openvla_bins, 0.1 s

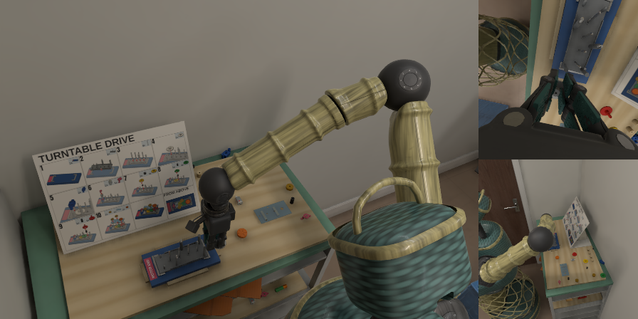R -69 223 1093, -7 70 71, -37 -68 63, 12. Camera 1059, 8 -70 -71

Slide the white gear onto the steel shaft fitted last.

107 126 123 127 145 145 21
